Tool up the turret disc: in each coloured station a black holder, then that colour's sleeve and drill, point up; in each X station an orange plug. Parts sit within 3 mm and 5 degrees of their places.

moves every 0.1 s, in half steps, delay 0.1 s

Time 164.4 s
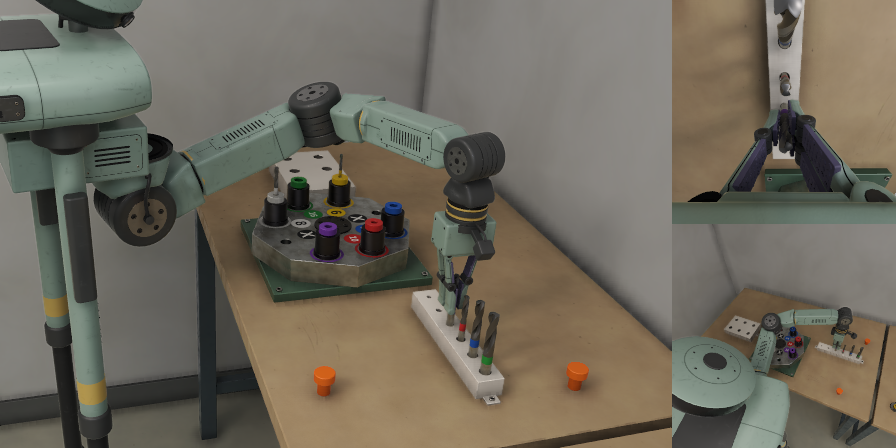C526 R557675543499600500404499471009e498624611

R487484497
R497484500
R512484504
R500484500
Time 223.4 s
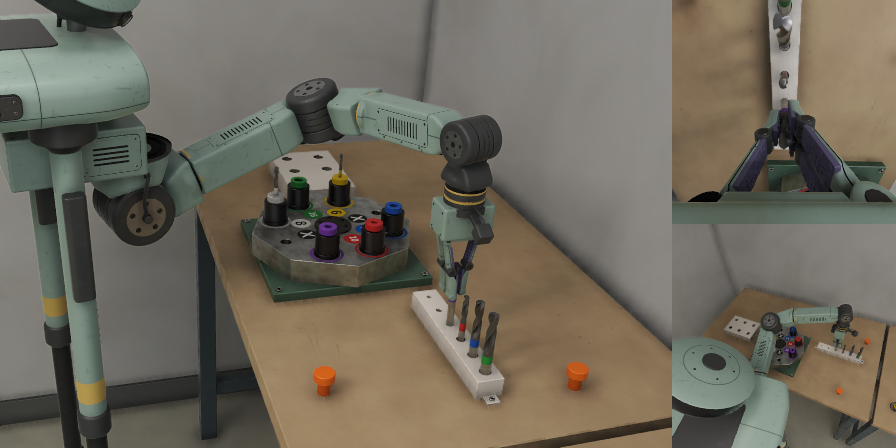C526 R557669543500600499404500471009e497622611

R488482496504500488500
R494482498502500494500
R509484505496500515500
R508482503496498512500
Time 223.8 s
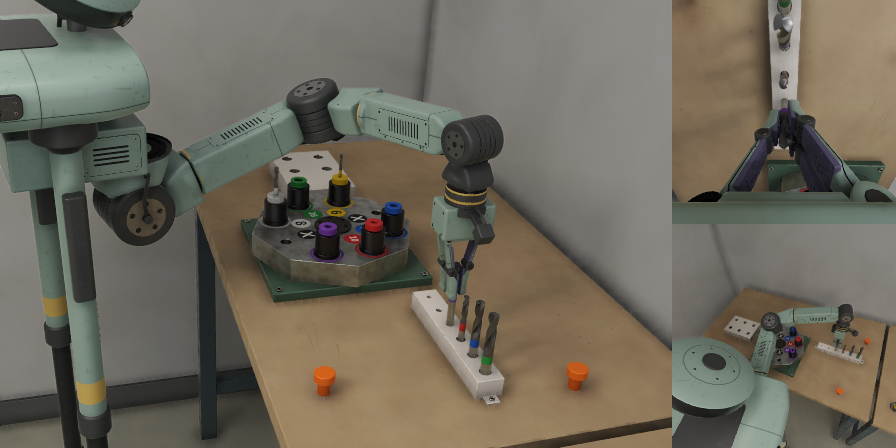C526 R557669543499600500404499471009e498622611

R496482499501498496500
R491482498503500490500
hold
hold
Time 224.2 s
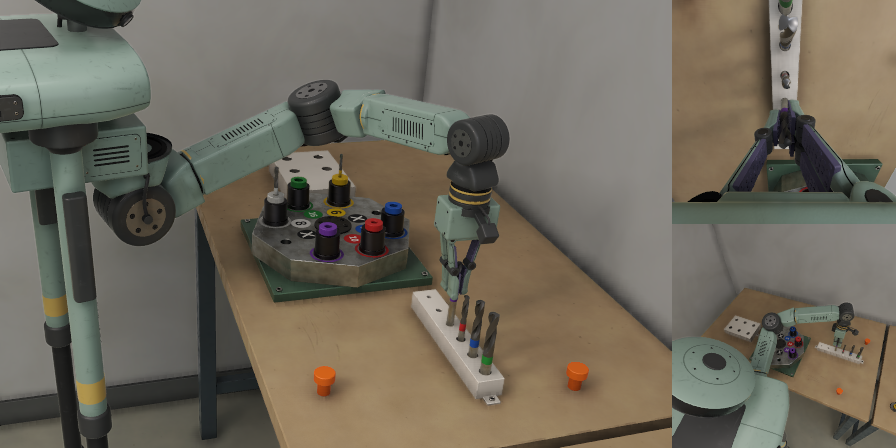C526 R557668543499600500404499471009e498623610

R491484498502500491500
R488484498503500490500
R499484502499500502500
R510484503495500516500
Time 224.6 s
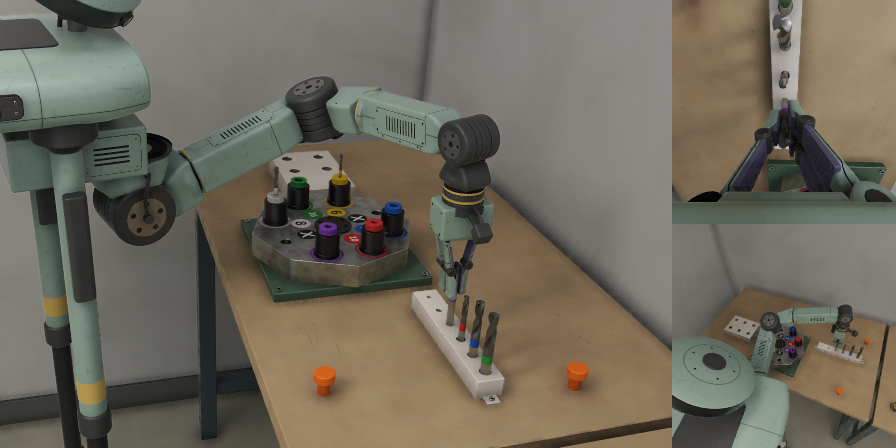C526 R556668543502600500404502471009e497622611

R502484501498500506500
R488484496504500488500
R494484498502500494500
R508484503496500512500
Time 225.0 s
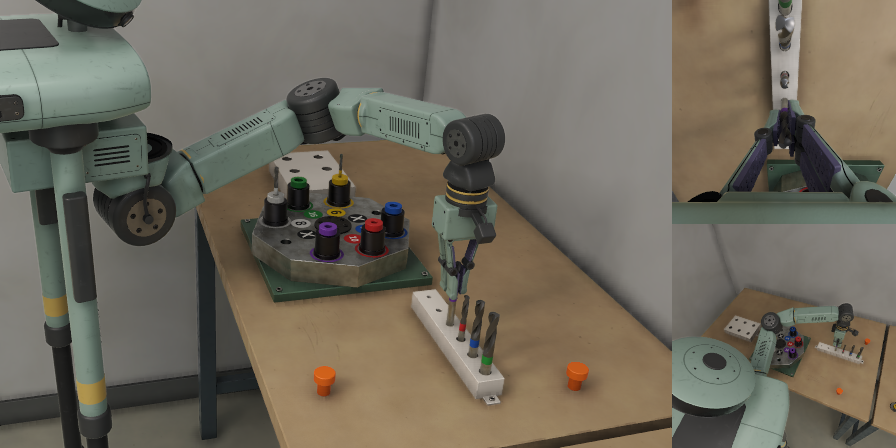C526 R556668543501600501404501471009e497622610

R502484501499500504500
R487484497503500487500
R493484499501500493500
R509484505494500513500
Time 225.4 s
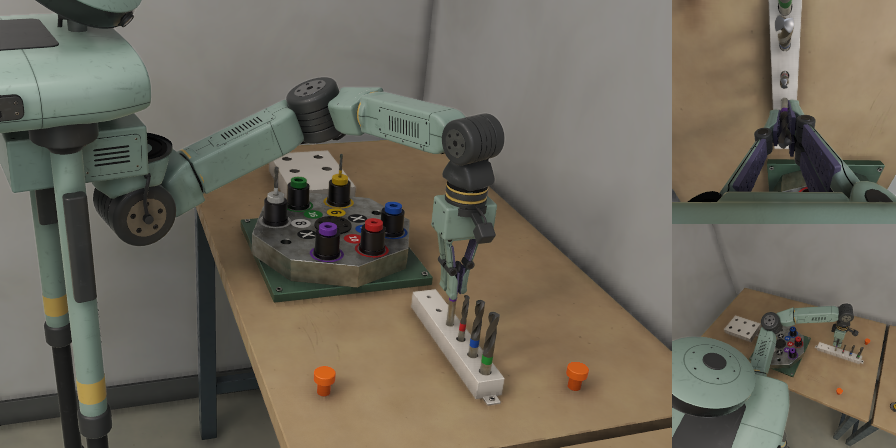C526 R556668543503600500404503471009e497622611

R508484503498500512500
R496484499502500497500
R491484498503500490500
hold
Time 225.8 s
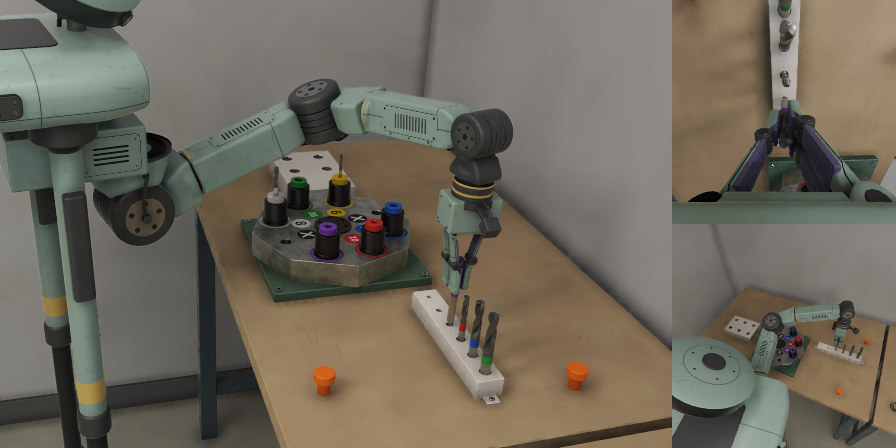C526 R557665543499600500404499471009e498622609

hold
hold
R491478505
R482460514
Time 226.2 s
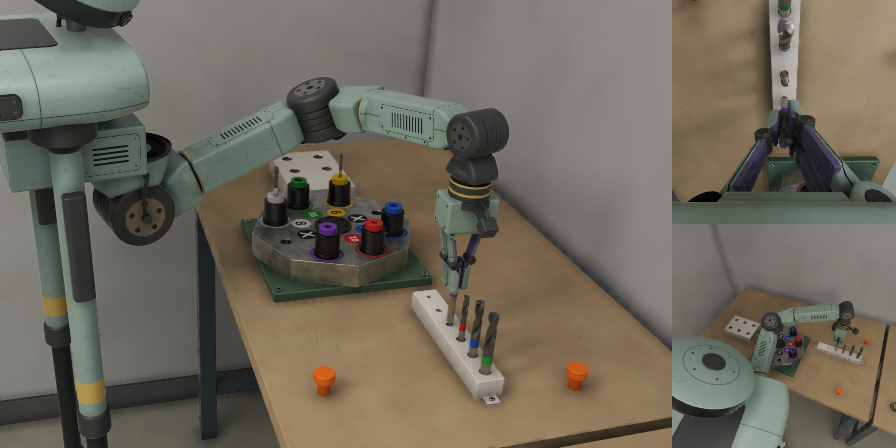C526 R557666543499600500404499471009e498622610

R466450527
R451452540
R434452555
R422452566
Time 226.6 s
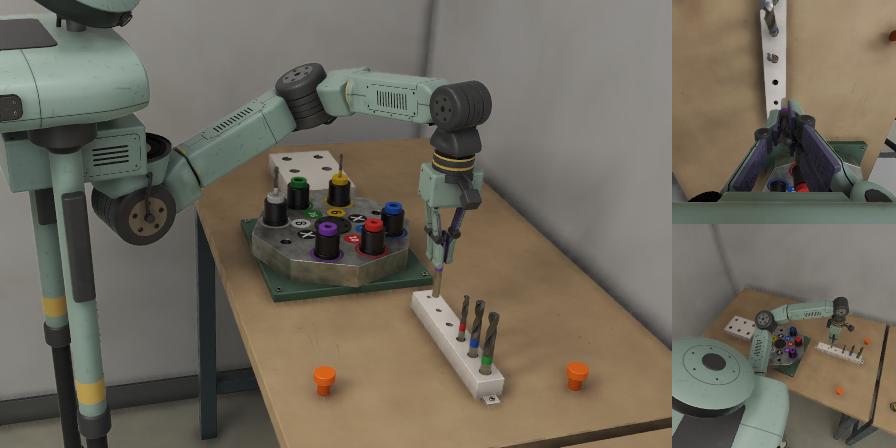C526 R549656549500600500404500471009e493617615

R416456571
R413458571
R414460570
R417462569
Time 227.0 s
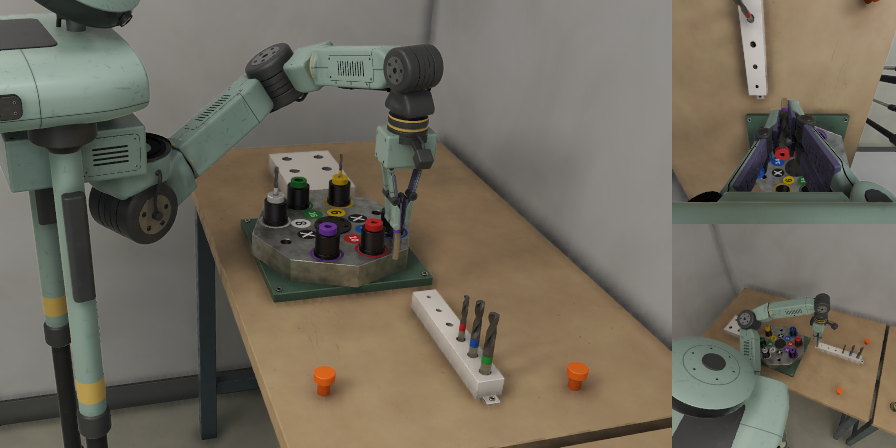C526 R529646565500600499404500471009e475613632

R416466571
R415472568
R423478562
R434484555
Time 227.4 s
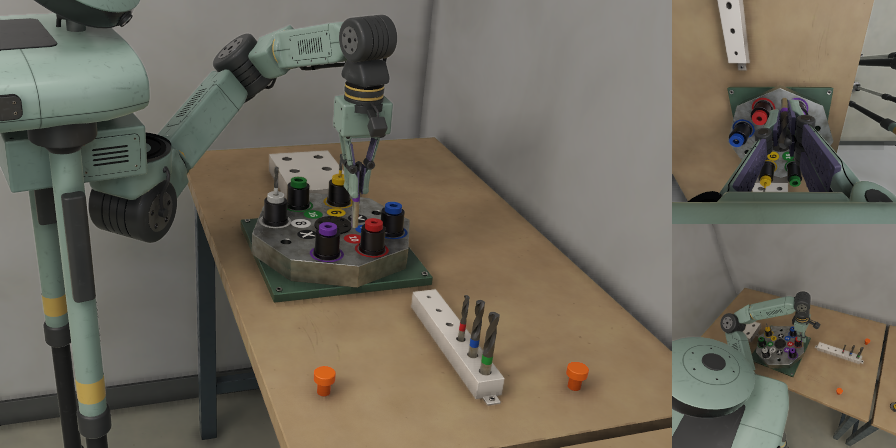C526 R514641577500600500404500471009e462613641

R452494541
R470506525
R489522511
R498530503500500500500
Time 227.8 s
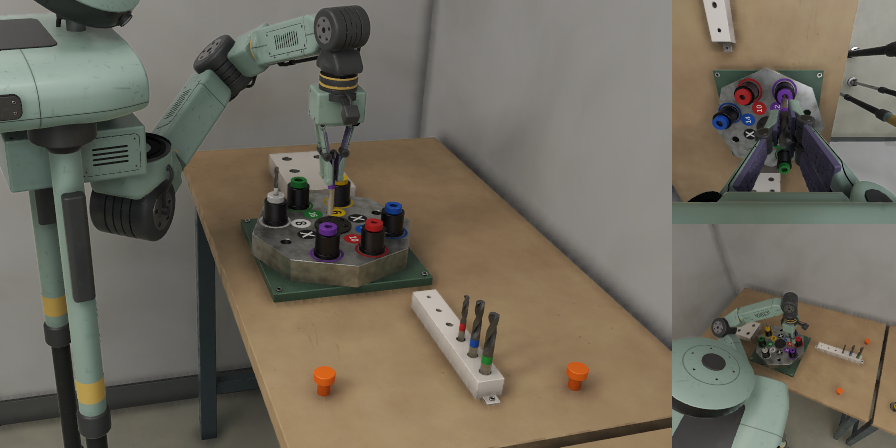C526 R505641585499600500404499471009e452616648

R500522500
hold
hold
hold
R500502500
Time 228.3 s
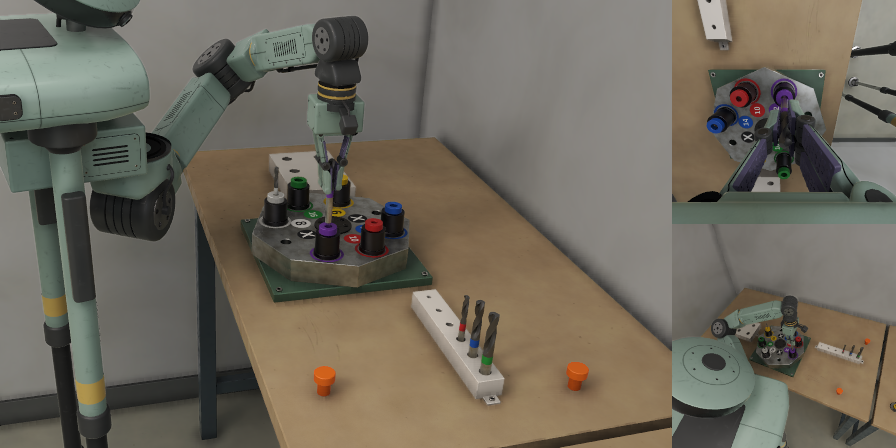C526 R505644585499600500404499471009e452618649

R498504499
R498508499
R500510500
R500512500
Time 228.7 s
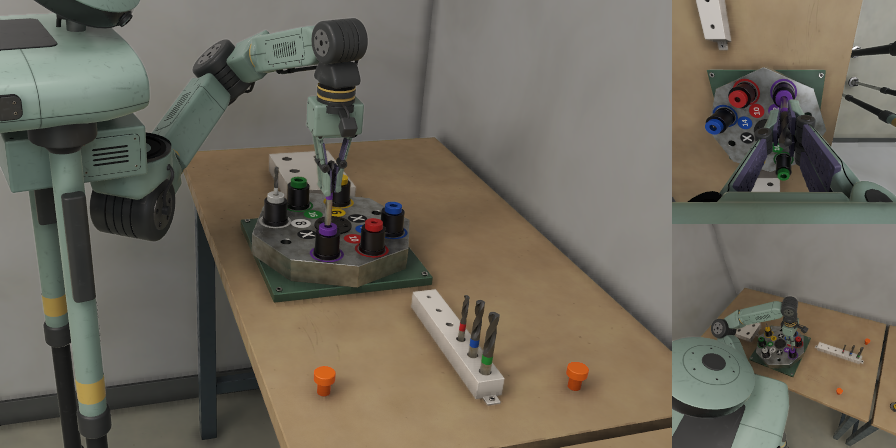C526 R505646585499600500404499471009e451618649

R500510500
R500510500
R499512502
R500512500
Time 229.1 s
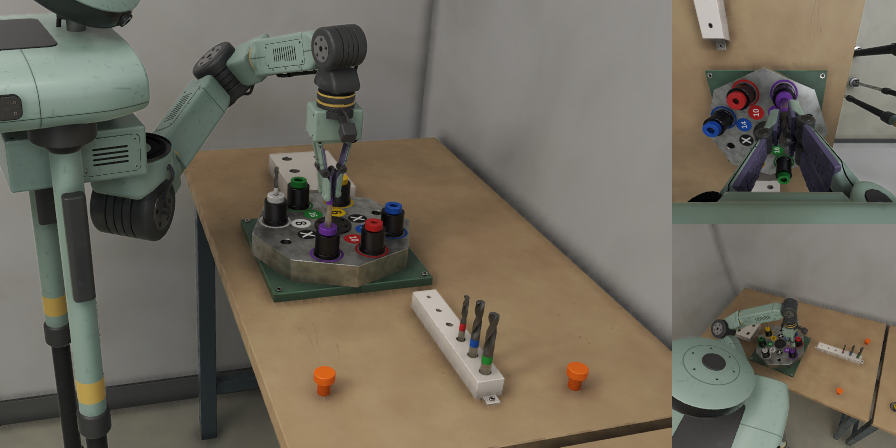C526 R505648585500600499404500471009e451620650

R500510500
R500510500
R500510500
R499512502
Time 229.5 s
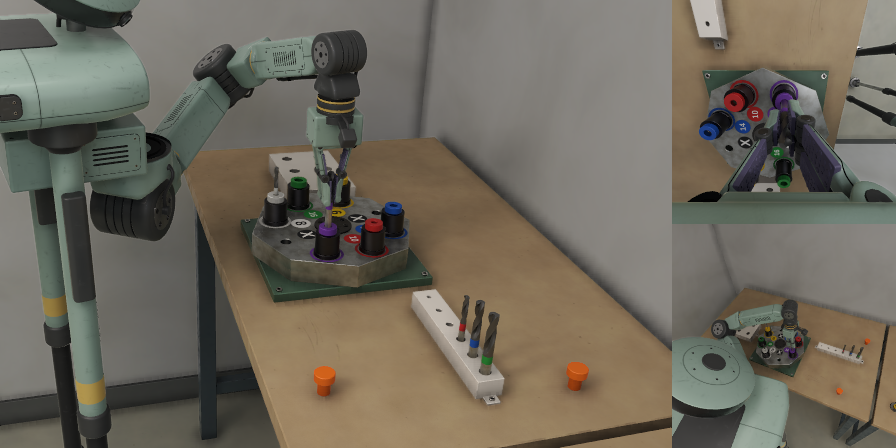C526 R505650585500600500404499471009e451621650

R500512500
R500510500
R500510500
R498510499
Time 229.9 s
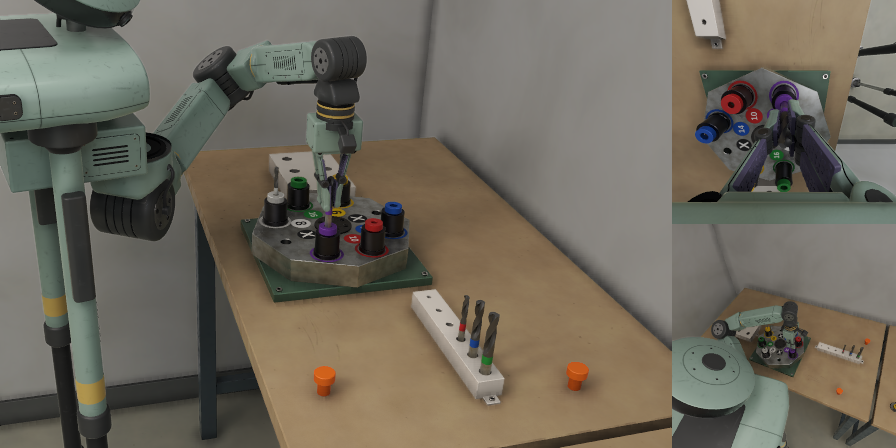C526 R505653585499600500404499471009e451622651

R500510500
R500510500
R500512500
R500512500
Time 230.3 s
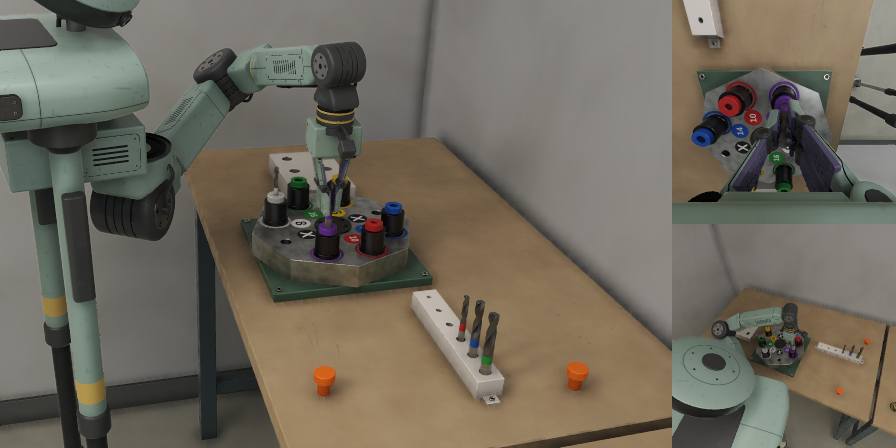C526 R505655585499600500404499471009e451623651

R500510500
R500510500
R500510500
R500508500
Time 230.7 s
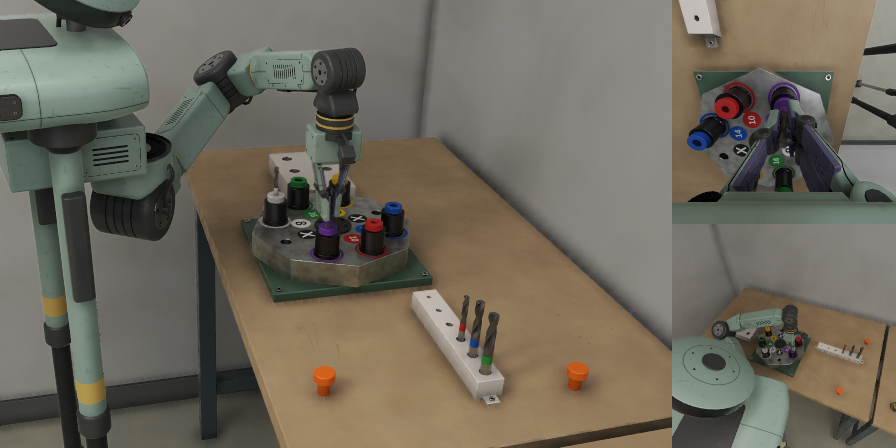C526 R505657585499600500404499471009e451624652

hold
hold
R500502500500500500511
hold
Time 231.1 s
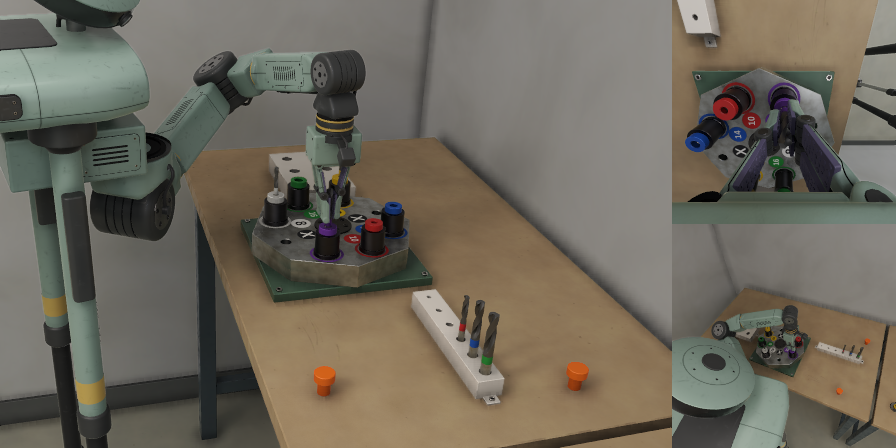C526 R505658585499600500404499471010e451624652

hold
hold
R498494499500500500505
R500466500
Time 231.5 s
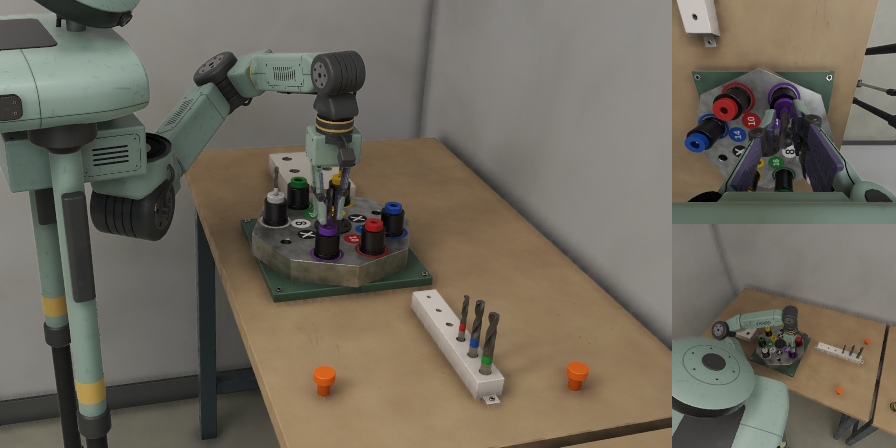C526 R505658585499600500404499471023e451624652

R500434500
R500420500
R501426498
R514446488
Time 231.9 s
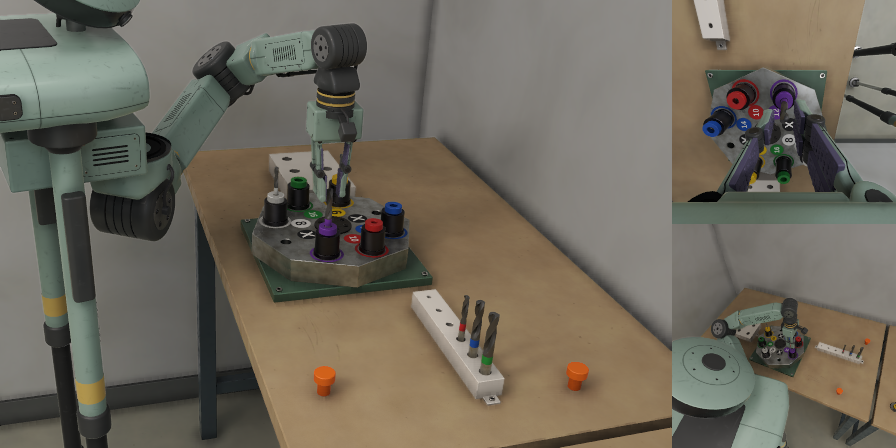C526 R505644585500600500404500471025e452617649

R530466472500500500503
R551486451
R567502438
R576516430
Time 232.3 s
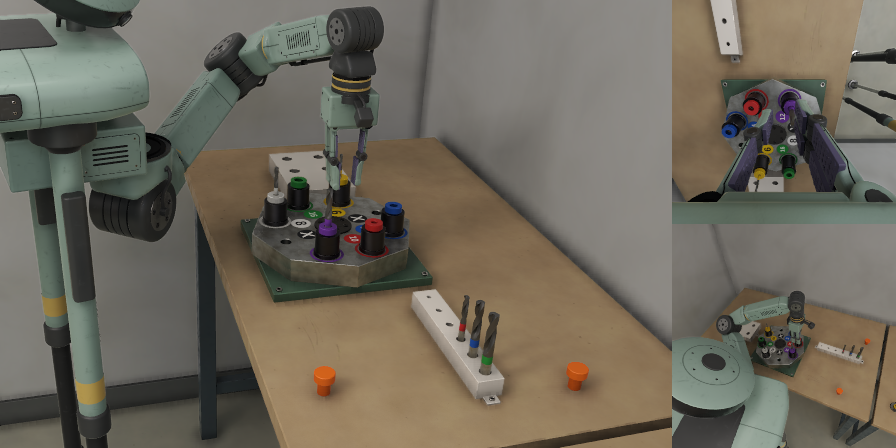C526 R514639576499600500404499471028e462612641

R581526424500500500500
R583532421
R586536420
R584538423
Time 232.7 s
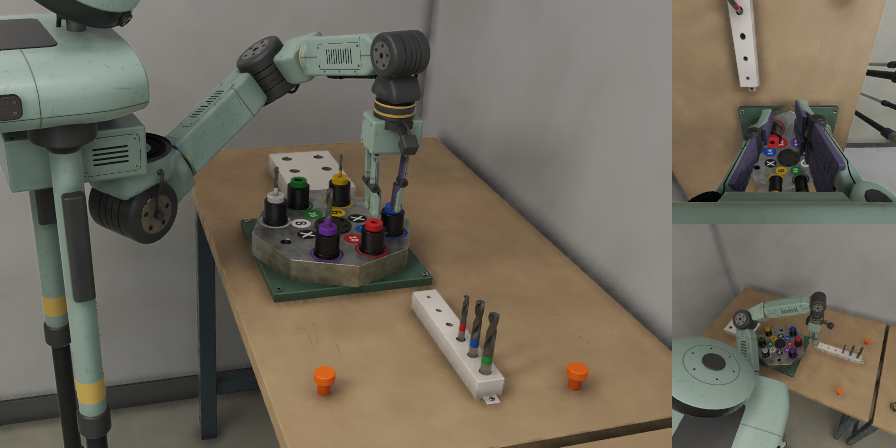C526 R529644562498600500404498471028e474610631

R585540422
R583542421
R582540422
R576538430
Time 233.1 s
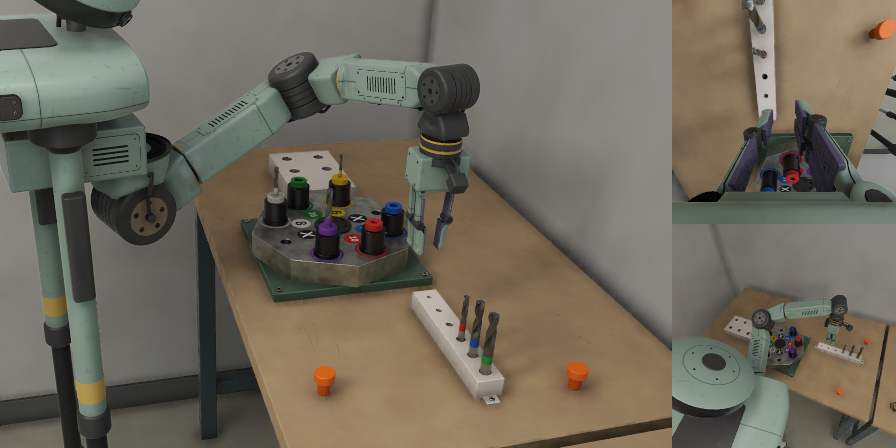C526 R548653544498600500404498471028e493614611

R566538440
R546534458
R530528472
R516516487
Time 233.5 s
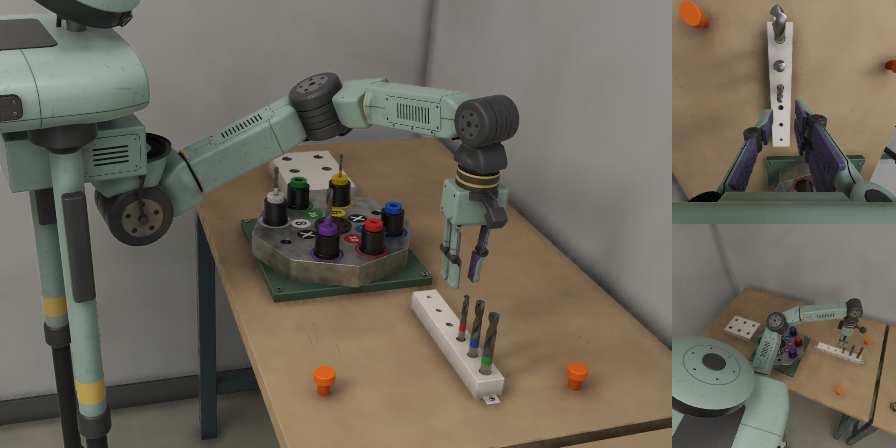C526 R559660535499600500404499471028e500618600

hold
hold
hold
R502532501
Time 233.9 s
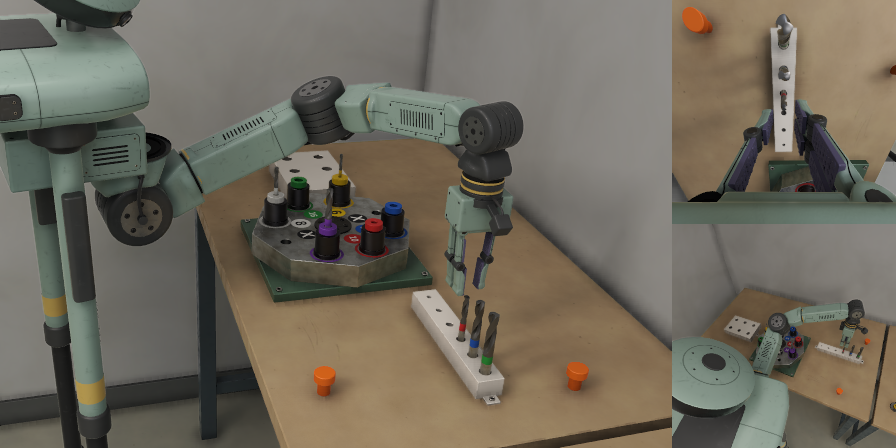C526 R559660534499600500404499471028e500618600

R502564501
R502578501
R500568500500500500472
R498544499
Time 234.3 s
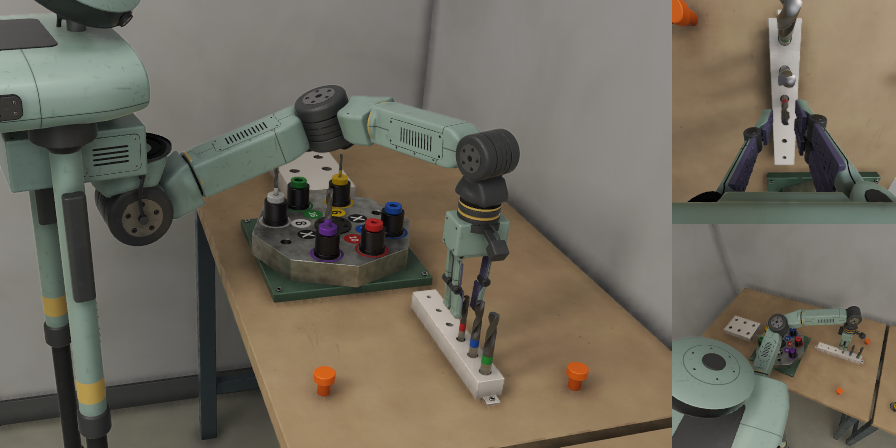C526 R559674534499600500404499471027e502624603

R500522500
hold
hold
R500500500
